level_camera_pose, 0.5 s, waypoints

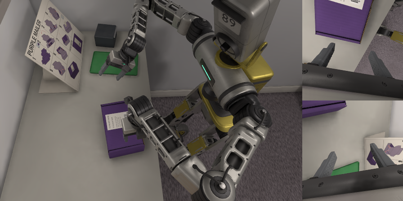R -127 741 609, -56 82 -15, -79 -58 -20, 80. L 10 732 313, -1 100 0, 97 1 26, 80. Base. Camera 892, 7 84 54, 100 -8 0
R468685402444582485421442480080 L503683328499600500597501526080 B500500500

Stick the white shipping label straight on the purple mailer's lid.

L505681321500600500597500526080
